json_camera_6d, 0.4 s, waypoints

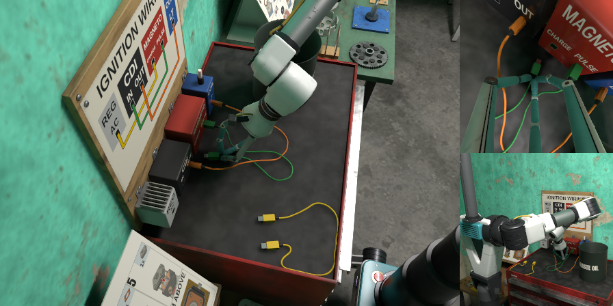R -14 -5 1017, -49 44 75, 10 -83 55, 6, tips 0 -19 198, 5 0 201, -1 -4 199. Camera 857, -1 -55 -83
{"arm": {"position": [-0.014, -0.005, 1.017], "rotation": [-0.867, -0.346, -0.359, 0.101, -0.827, 0.553], "gripper": 0.006, "thumb": [0.000, -0.019, 0.198], "index": [0.005, 0.000, 0.201], "middle": [-0.001, -0.004, 0.199]}}

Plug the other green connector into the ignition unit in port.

{"arm": {"position": [-0.007, -0.003, 1.017], "rotation": [-0.867, -0.352, -0.354, 0.111, -0.827, 0.551], "gripper": 0.010, "thumb": [0.000, -0.017, 0.198], "index": [-0.008, -0.004, 0.196], "middle": [0.008, -0.004, 0.196]}}
